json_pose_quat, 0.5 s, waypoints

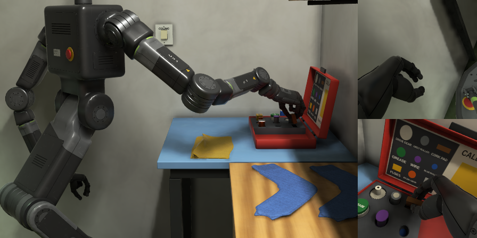R 592 -451 869, 40 11 -91, 73 -64 24, 10, tips 15 35 124, 24 59 125, 7 59 125, -10 43 56, -22 42 51. L 72 254 488, 28 5 -96, -95 -16 -28, 16, tips 15 -31 124, 23 -62 125, 7 -63 125, -10 -40 66, -21 -39 59. Base. Camera -880 -1613 1274, 61 76 -22, 78 -63 -2
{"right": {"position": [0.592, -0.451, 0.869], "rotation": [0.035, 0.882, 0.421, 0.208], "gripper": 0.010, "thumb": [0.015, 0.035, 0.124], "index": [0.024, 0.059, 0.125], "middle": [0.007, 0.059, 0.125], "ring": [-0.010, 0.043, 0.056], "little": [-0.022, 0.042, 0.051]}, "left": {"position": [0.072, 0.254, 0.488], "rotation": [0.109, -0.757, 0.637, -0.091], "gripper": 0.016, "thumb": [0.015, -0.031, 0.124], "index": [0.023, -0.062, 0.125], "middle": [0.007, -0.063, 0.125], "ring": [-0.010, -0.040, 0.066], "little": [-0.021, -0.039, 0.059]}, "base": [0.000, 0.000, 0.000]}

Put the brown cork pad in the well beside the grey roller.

{"right": {"position": [0.591, -0.449, 0.859], "rotation": [0.046, 0.881, 0.420, 0.212], "gripper": 0.000, "thumb": [0.016, 0.045, 0.121], "index": [0.023, 0.055, 0.124], "middle": [0.006, 0.054, 0.122], "ring": [-0.010, 0.044, 0.056], "little": [-0.021, 0.041, 0.051]}, "left": {"gripper": 0.017, "thumb": [0.015, -0.031, 0.125], "middle": [0.006, -0.063, 0.126], "ring": [-0.010, -0.040, 0.065], "little": [-0.022, -0.039, 0.060]}}
